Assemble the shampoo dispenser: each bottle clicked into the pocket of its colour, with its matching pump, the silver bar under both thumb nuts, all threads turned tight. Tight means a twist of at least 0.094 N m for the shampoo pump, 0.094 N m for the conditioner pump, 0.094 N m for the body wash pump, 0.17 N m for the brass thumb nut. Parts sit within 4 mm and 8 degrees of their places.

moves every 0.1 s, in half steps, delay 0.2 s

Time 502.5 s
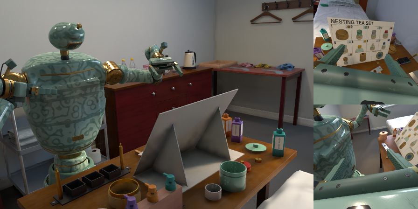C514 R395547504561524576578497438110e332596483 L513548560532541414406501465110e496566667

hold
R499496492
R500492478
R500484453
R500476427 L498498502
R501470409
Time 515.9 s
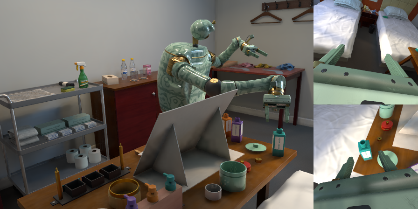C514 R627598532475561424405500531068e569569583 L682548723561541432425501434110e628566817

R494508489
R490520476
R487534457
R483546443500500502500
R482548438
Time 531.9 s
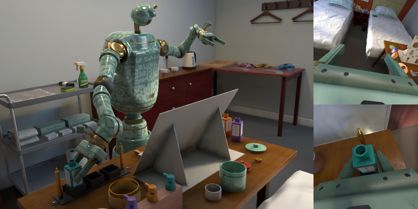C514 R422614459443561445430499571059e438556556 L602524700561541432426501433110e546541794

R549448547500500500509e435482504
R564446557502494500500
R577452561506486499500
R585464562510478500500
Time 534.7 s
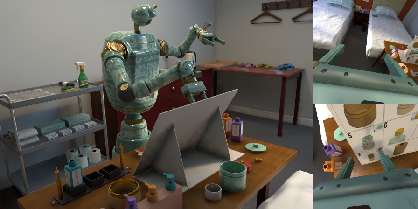C514 R552587551536582455425498434068e463566565 L602524700561541432426501433110e546541794

R591502563499466494500
R578514543499474494500
R562526520501482496500
R538526504500490498500
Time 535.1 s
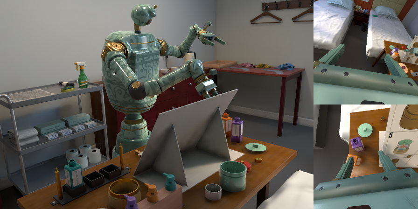C514 R572587564550580465443499418068e475565570 L602524700561541432426501433110e546541794

R519520495
R505512493500500498500
hold
hold
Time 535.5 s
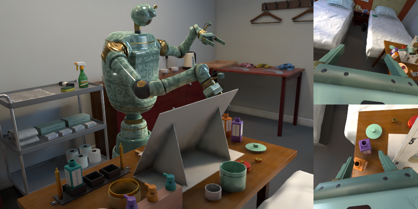C514 R580592565552579468449500414068e481565574 L602524700561541432426501433110e546541794

hold
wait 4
R505508497
R511516492
R522530487
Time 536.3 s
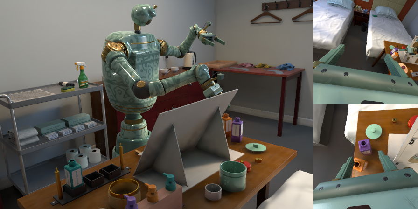C514 R580592565553579468449500414068e480565574 L602524700561541432426501433110e546541794

R531542485
R536550479
R538550480500502500500
R533546481
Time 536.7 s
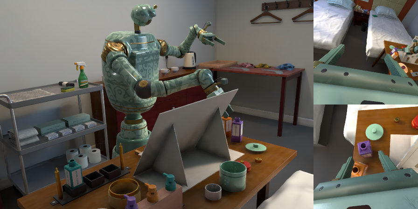C514 R584599563553579469449500414068e483565576 L602524700561541432426501433110e546541794

R527536486
R518524489
R511514494
hold
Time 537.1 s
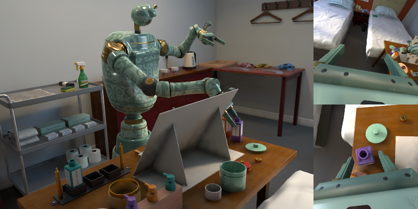C514 R592609558552579468448500415068e490563581 L602524700561541432426501433110e546541794

hold
hold
R498500500500500500472
hold
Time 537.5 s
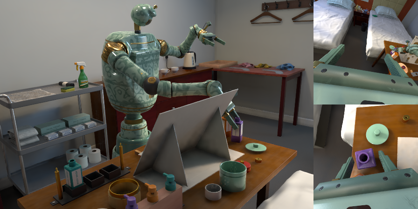C514 R593611558552579468448500415068e492563583 L602524700561541432426501433110e546541794

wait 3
R500500500500500500494
hold
hold
R500484500
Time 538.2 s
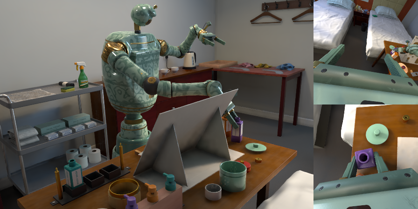C514 R593611558552579468448500415043e492563583 L602524700561541432426501433110e546541794

R500466500
R500434500500502500500
R498412502500506500500
R498396500500514500500
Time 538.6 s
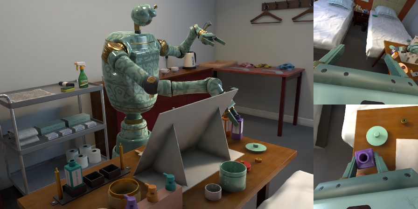C514 R593608557552579468448500415043e492562582 L602524700561541432426501433110e546541794

R498390498500522500500
R498386498500524500500
R496386497500526500500
R491388494500528500500
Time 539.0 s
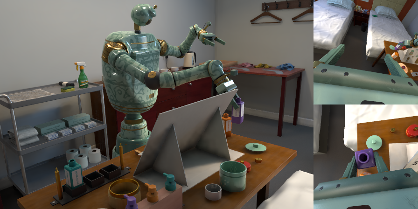C514 R593584557548579462438500422043e494555580 L602524700561541432426501433110e546541794

R480390489500530500500
R455406476500532500500
R433428463500532500500
R413456451500530500500
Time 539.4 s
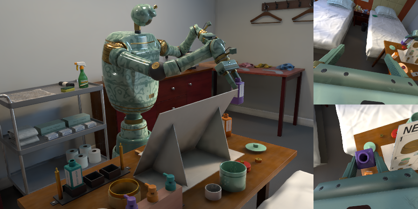C514 R590561555539579453423500436043e500545581 L602524700561541432426501433110e546541794

R401478445500530500500
R398494443500528502500
R396498443500528502500e457542477
R396500443500528500500e459542481
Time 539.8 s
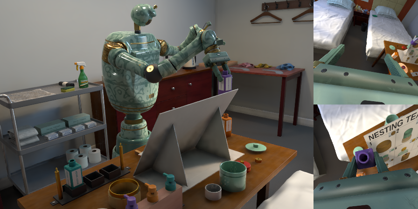C514 R571552545529579446411501454043e495546576 L602524700561541432426501433110e546541794

R398500443500528502500
R396500443500526502500
R401498447498524500500e473540502
R409500451498524500500e506548535
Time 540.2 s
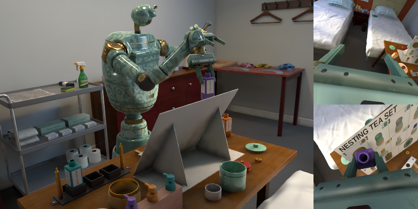C514 R549552532518579441404500472043e486555571 L602524700561541432426501433110e546541794

R420502459500522502500e521540546
R421504461501522504500e510528528
R408502455500524502500e498520512
R399502449500526502500e491516505
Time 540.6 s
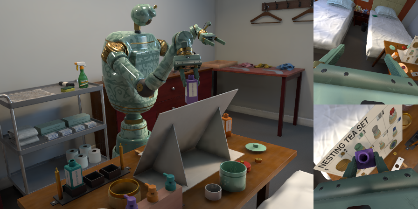C514 R531552522509579439401501488043e484563576 L602524700561541432426501433110e546541794

R397500447500526502500e486508498
R397500447500526502500e483504491
R395500446500526500500e482502487
R395504448500526500500e478502484
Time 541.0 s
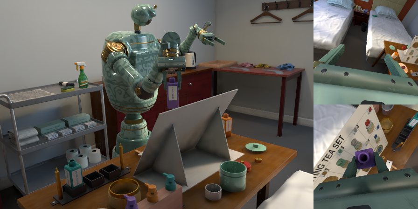C514 R510552511497579439400500506043e483566577 L602524700561541432426501433110e546541794

R397510449500526502500e471504481
R399520449500528502500e456506475
R403532450500528500500e441512474
R404542452498526500500
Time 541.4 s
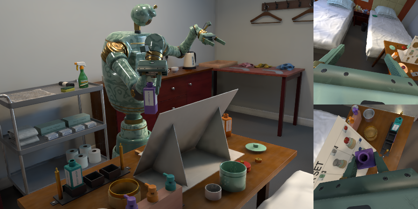C514 R489554499485579441403500525043e478567573 L602524700561541432426501433110e546541794

R410552455498526500500
R416558458500526500500
R417562460500524502500
R417564460500524502500
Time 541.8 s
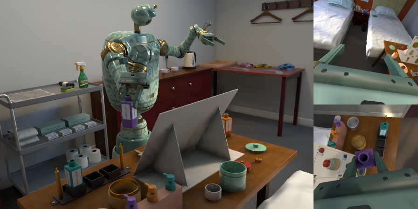C514 R471563490475579444409501541043e464570568 L602524700561541432425501433110e546541794

R417564460500526500500
R419562461498526500500
R421564461498524500500
R427564464500522500500
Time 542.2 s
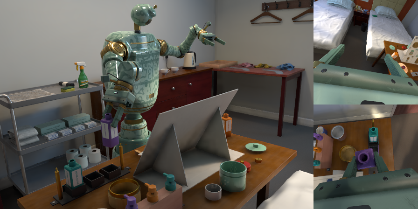C514 R453577481464579450419499558043e450572565 L602524700561541432425501433110e546541794

R447564475500516500500
R470558485498508500500
R487544494500504500500
R496524499
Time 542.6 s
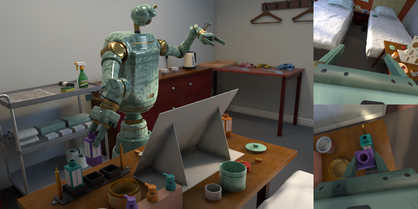C514 R438593473456579457429500571043e441569563 L602524700561541432426501433110e546541794

R500510502
hold
hold
hold
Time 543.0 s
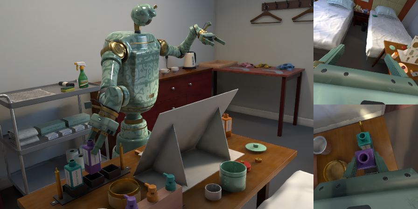C514 R437598473456579457430500572043e439570563 L602524700561541432426501433110e546541794

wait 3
R502498500
hold
hold
R498508502
R495520503
R495534503
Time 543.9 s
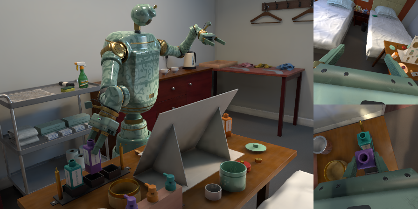C514 R437598473456579457430500572043e440570563 L602524700561541432426501433110e546541794

R498542502
R500540500
R500532500
R500526500
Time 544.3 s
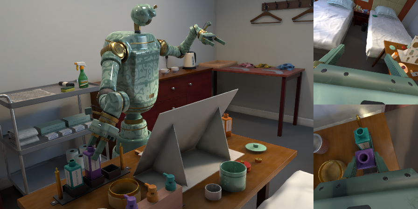C514 R436603473456579457430500572043e438572564 L602524700561541432426501433110e546541794

R500524500
R500522502
R500528502
R500530502
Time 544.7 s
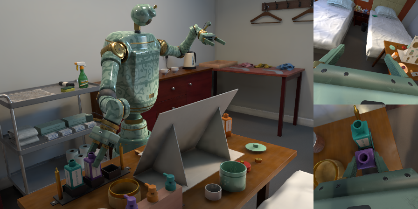C514 R436610473456579457430500572043e438572565 L602524700561541432426501433110e546541794

hold
hold
R500520502
R500512502
R500504502
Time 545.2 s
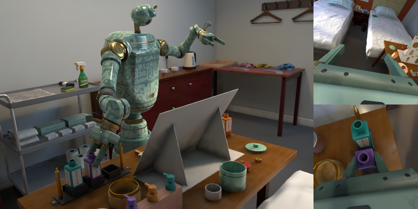C514 R436610473456578457430500572043e438572565 L602524701561541432426500433110e546541794

R500498502
R500496502
hold
hold
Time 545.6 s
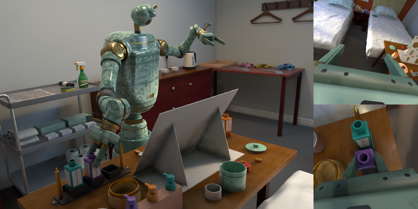C514 R436610473456579457430500572043e438572565 L602524700561541432426501433110e546541794

R500498502502500500515
R500500502
hold
hold
hold
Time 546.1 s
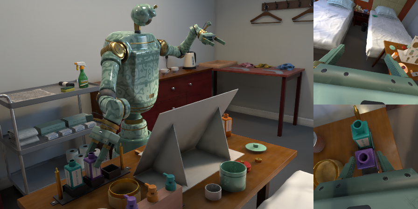C514 R436610473456579457430500572058e438572565 L602524700561541432426501433110e546541794

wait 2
R505488507
R514474514
R526454527
R539436537500500500509
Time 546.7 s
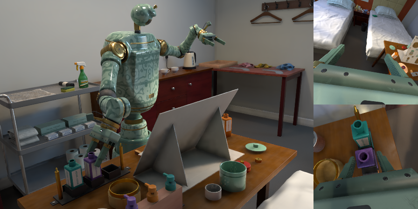C514 R437608474456579457430499572058e438572565 L602524700561541432426501433110e546541794

R553436549500496500500
R564448557498490500500
R573470563498484500500
R580488568498480502500
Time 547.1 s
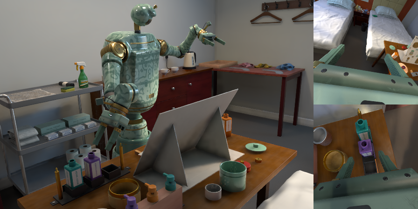C514 R447596483457579456428500570067e444577569 L602524700561541432426501433110e546541794

R583498572498476502500
R584500570498476502500
R584500570498476500500
R584500570498476500500
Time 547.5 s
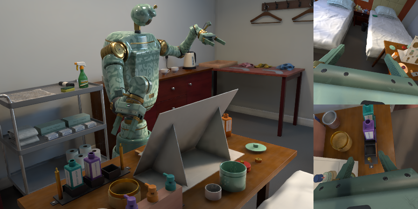C514 R464593497465577447418501557067e451585579 L602524700561541432426501433110e546541794

R585500573500474502500
R585498573498474502500
R584498570498476500500
R586500571498476500500
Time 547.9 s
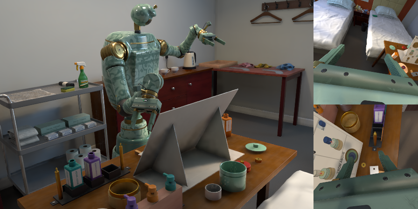C514 R480593511473576441410502543067e457591590 L602524700561541432426501433110e546541794

R586500571498474500500
R585498573498474502500
R583498572498476502500
R585498573498476500500
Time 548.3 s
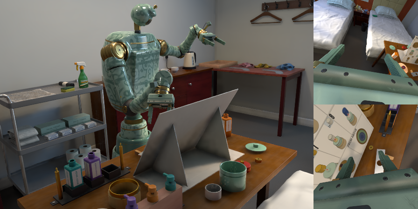C514 R500592528486575435403502524067e462595599 L602524700561541432426501433110e546541794

R586498571498476500500
R584498570498474500500e521500522
R583498572498474500500e519498519
R583498572498474500500
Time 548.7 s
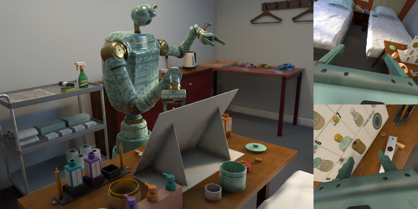C514 R518592544497573432400502506067e468595607 L602524700561541432426501433110e546541794

R583498572498476500500
R585500573498476500500
R583498572498476500500
R585498575498474500500
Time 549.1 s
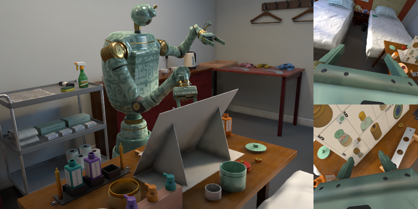C514 R536591560510572431401502487067e473594611 L602524700561541432426501433110e546541794

R583498572498474500500
R583498572498474500500
R581498572498474500500
R580498568498476500500
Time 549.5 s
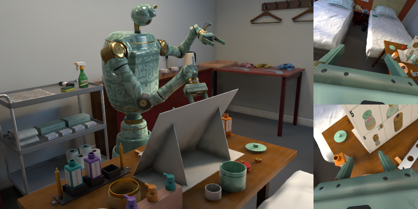C514 R553591574521571433404501471067e480591615 L602524700561541432426501433110e546541794

R570510544498480500500
R558522518500486500500
R535524496500492498500
R516518488
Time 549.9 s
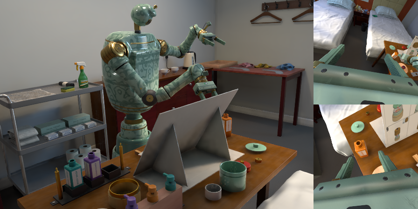C514 R571592588532569436411499454067e488586617 L602524700561541432426501433110e546541794

R504510490
R499502496
R498498498
hold
